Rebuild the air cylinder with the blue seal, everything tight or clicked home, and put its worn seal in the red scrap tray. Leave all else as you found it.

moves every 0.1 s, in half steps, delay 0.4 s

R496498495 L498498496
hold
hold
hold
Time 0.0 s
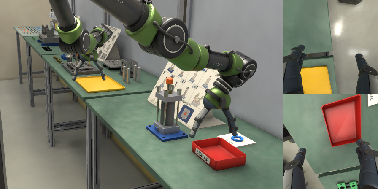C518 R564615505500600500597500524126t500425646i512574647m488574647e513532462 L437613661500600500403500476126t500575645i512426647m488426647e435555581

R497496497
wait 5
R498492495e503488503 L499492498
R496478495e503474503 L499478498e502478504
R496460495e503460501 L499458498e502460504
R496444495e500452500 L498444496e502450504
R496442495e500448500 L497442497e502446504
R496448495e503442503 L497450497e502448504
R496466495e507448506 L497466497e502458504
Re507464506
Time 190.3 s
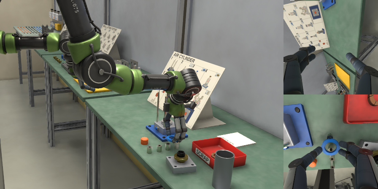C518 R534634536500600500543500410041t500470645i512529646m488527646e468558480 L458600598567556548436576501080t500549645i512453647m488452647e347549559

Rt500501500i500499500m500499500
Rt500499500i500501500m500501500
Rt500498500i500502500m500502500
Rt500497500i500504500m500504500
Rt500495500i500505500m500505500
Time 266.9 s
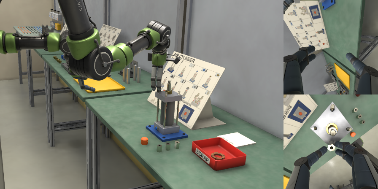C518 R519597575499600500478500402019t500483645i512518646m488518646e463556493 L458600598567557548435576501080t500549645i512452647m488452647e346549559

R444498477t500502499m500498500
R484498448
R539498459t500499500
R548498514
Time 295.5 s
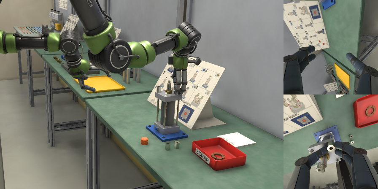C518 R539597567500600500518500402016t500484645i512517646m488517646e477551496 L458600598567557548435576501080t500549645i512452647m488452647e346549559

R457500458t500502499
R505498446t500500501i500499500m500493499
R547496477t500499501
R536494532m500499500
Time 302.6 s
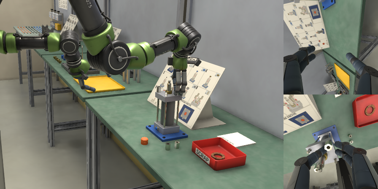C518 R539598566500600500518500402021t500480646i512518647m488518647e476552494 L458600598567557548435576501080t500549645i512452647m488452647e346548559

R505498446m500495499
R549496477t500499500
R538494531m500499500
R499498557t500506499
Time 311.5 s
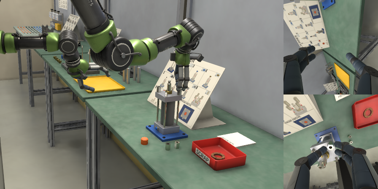C518 R541594569500600500518500402019t500482646i512517647m488517646e479550497 L457600598567557548436576501080t500549645i512452647m488452647e346548559

R509502476
R555500500
R542498541
R499498557t500506498
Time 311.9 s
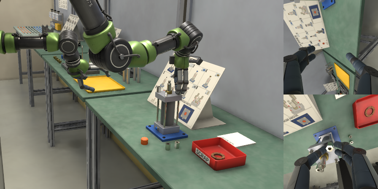C518 R540597567500600500518500402019t500481646i512517647m488517646e478550496 L458600598567557548435576501080t500549645i512452647m488452647e346548559

R456502515
R455498456501500497500t500501499
R503498446m500494499
R544496476
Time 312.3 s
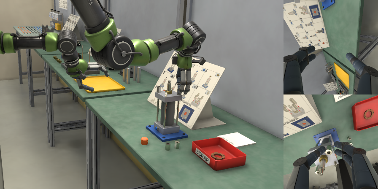C518 R544597569499600500519500402021t500479646i512517647m488517646e481549497 L457600598567556548436577501080t500549645i512452647m488452647e346548559

R536496532t500502500m500499500
R496500556t500507499
R458502514t500506499
R457500458t500502500
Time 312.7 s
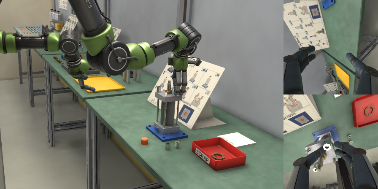C518 R540597566500600500519500402024t500477646i512517647m488518647e476552494 L458600598567557548435576501080t500549645i512452647m488452647e346548559

R505498446m500494498
R547498477t500499500m500498499
R536496532
R496498556t500507498
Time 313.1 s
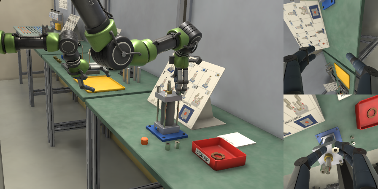C518 R541597571501600500519500402020t500482645i512518647m488521648e479549498 L458600598567557548435576501080t500549645i512452647m488452647e346549559

R458502514
R457500458t500502500
R505498446t500499500m500493499
R547496477t500499500m500498500
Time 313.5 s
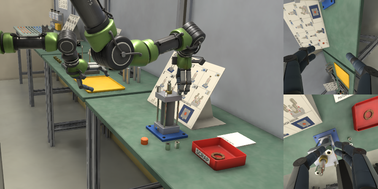C518 R543597569500600500519500402021t500479646i512518647m488517646e480549496 L457600598568556548436577501080t500549645i512452647m488452647e346548559

R536494532
R496498556t500507498
R456502515t500506499
R457500458t500502500
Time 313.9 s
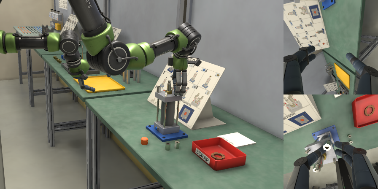C518 R540598566500600500519500402024t500477647i512518647m488517647e476552494 L458600598567557548435576501080t500549645i512452647m488452647e346548559

R505498446m500493498
R547498477t500499500
R535496530m500499500
R495498554t500507498
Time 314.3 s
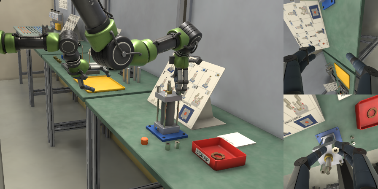C518 R541597571501600500519500402021t500482645i512518647m488521648e479549498 L458600598567557548435576501080t500549645i512452647m488452647e346549559

R458502514
R457500458t500501500
R505498447m500494498
R547496477
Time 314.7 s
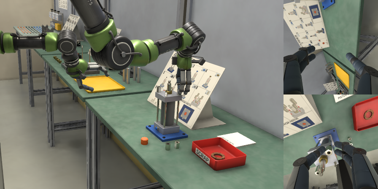C518 R543597569500600500519500402021t500479646i512518647m488517647e480549497 L457600598567556548436577501080t500549645i512452647m488452647e346548559

R536496532
R495498554t500507498
R456502515m500501500
R457500458t500502500m500497500
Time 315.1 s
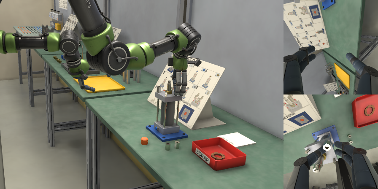C518 R540598566500600500519500402023t500477647i512518647m488517647e476552494 L458600598567557548435576501080t500549645i512452647m488452647e346548559

R505498447t500500501m500493499
R549498477t500499500m500497499
R538496531m500499500
R495498554t500507498
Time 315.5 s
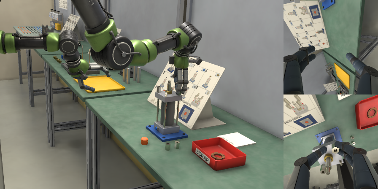C518 R541598571501600500519500402021t500482645i512519647m488521647e479549498 L458600598567557548435576501080t500549645i512452647m488452647e346549559

R456502515m500501500
R452500460t500502500
R480498454m500493498
R507496486t500499500m500498499
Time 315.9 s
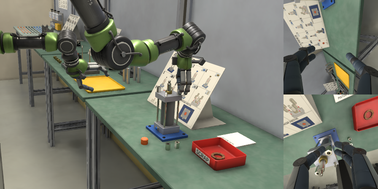C518 R543597569500600500519500402021t500479646i512518647m488517646e480549497 L457600598568556548436577501080t500549645i512452647m488452647e346548559

R523494512m500499500
hold
R511500506
hold
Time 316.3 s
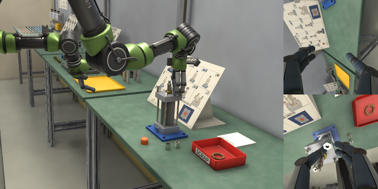C518 R539598566501600500519500402019t500482646i512518647m488518646e475552494 L458600598567557548435576501080t500549645i512452647m488452647e346548559

hold
hold
hold
hold
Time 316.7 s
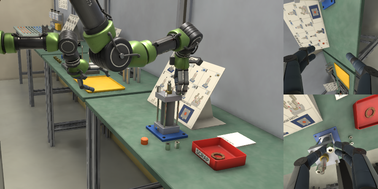C518 R541598569500600500519500402020t500481646i512518647m488517646e478550496 L457600598567557548435576501080t500549645i512452647m488452647e346549559

hold
hold
hold
R524500490
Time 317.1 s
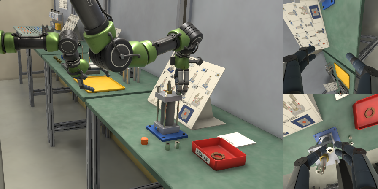C518 R541597568500600500519500402020t500481646i512518647m488517647e478550496 L457600598567556548436576501080t500549645i512452647m488452647e346548559

R538498488501500502500
R514498516
R468498542
R441498510t500501500
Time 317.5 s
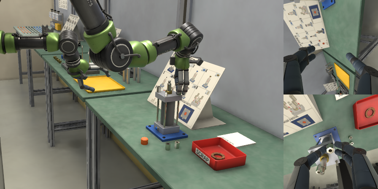C518 R542598569500600500519500402020t500481646i512518647m488517647e478550496 L458600598567557548435576501080t500549645i512452647m488452647e346548559

R450498456
R505498447m500493498
R549500478
R539496533m500499500
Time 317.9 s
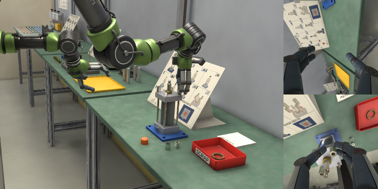C518 R543598572500600500519500402023t500481646i512518647m488524648e481548498 L458600598567557548435576501080t500549645i512452647m488452647e346548559

R501498556
R459502516t500505499
R457500458t500501500
R503498446
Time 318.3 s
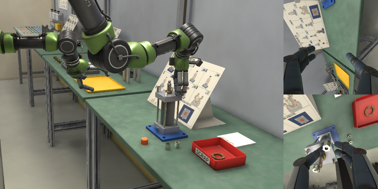C518 R542598567499600501519501402025t500476647i512518647m488517646e478551495 L456600598567556548436577501080t500549645i512452647m488452647e346548559

R549496477i500498499
R536496532t500501499
R496498556t500506498
R457502517t500506498
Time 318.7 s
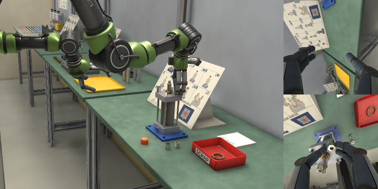C518 R539598568499600500519500402020t500482646i512519647m488518647e477551496 L458600598567557548435576501080t500549645i512452647m488452647e346549559

R459500457t500502499m500498499
R503500446t500501500m500494498
R549496478t500499500
R536496532t500501500
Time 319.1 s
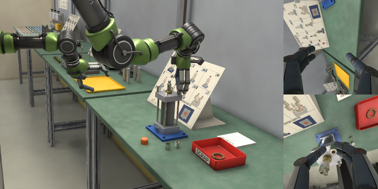C518 R542598572499600500519500402022t500481645i512518647m488522648e481548498 L457600598567556548436576501080t500549645i512452647m488452647e346548559

R498498555t500506499
R458502514t500505499
R459500457t500501500m500498500
R504500448m500494499
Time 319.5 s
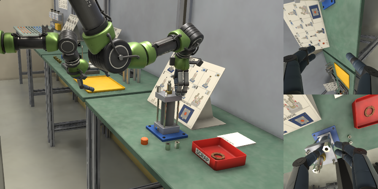C518 R542598567499600501519501402025t500475647i512518646m488517646e478551495 L457600598567556548436577501080t500549645i512452647m488452647e346548559

R549496478m500498500
R536496532
R496498556t500506498
R457502517t500506498
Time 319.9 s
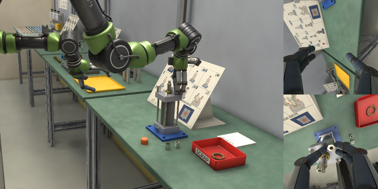C518 R539598567499600500519500402020t500482645i512519647m488518647e477551496 L458600598567557548435576501080t500549645i512452647m488452647e346549559

R457500458t500502499
R503498446m500494498
R552496473m500498499
R543496508t500501500
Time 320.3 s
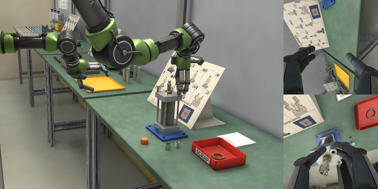C518 R542598572499600500519500402022t500481646i512518647m488522648e481548498 L457600598567556548436576501080t500549645i512452647m488452647e346548559

R510498518t500506499
R483502512t500508498
Rt500506499
R490498498
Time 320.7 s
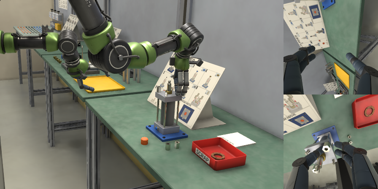C518 R542598567499600501519501402026t500474647i512518646m488517646e478551495 L457600598567556548436577501080t500549645i512452647m488452647e346548559

hold
R495498498
hold
hold
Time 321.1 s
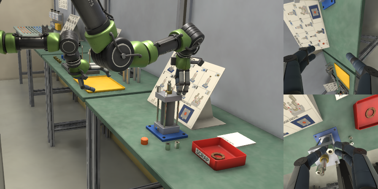C518 R542598569499600500519500402019t500481645i512518646m488517646e479550496 L458600598567557548435576501080t500549645i512452647m488452647e346549559

hold
Rt500502499
hold
Rt500501499
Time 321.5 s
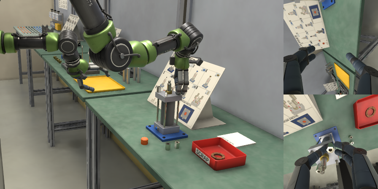C518 R541598569500600500519500402018t500482646i512518646m488517646e479550496 L457600598567556548436576501080t500549645i512452647m488452647e346548559

R498498501
R494496522
R487496536499502498500
R475496498t500499500
R471498449t500499501
R511500445i500493499
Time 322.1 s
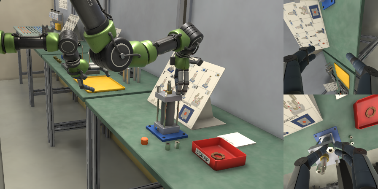C518 R541598569499600500519500402018t500482645i512518646m488517646e479550496 L457600598567556548436576501080t500549645i512452647m488452647e346548559

R555498480m500499500
R540498533t500501500i500499500
R498500555t500506498
R455502513
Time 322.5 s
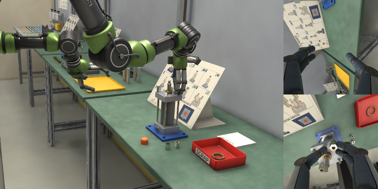C518 R539597569500600500518500402020t500482645i512520647m488518647e476551495 L458600598567557548435576501080t500549645i512452647m488452647e346548559

R455498456
R502498445m500494499
R549496478t500499500m500498499
R536496532t500502500
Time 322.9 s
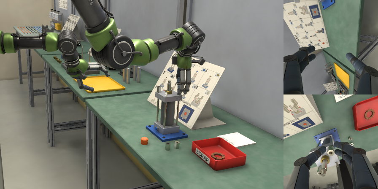C518 R543597571500600500518500402021t500481646i512517647m488519647e480548498 L457600598567556548436576501080t500549645i512452647m488452647e346548559

R496500556t500507499
R458502514t500507499
R454500459t500502499m500499500
R478498455m500495499
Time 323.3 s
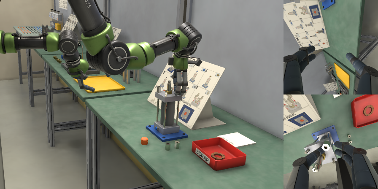C518 R541597566500600500518500402025t500475647i512518647m488517647e478551494 L457600598567556548436577501080t500549645i512452647m488452647e346548559

R510496489t500499500m500498500
R523496514
hold
hold
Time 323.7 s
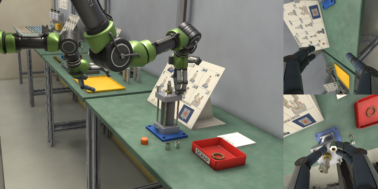C518 R539598569500600499518499402020t500482646i512519647m488519647e477551495 L458600598567557547435576501080t500549645i512452647m488452647e346549559

hold
hold
Rt500501500
hold
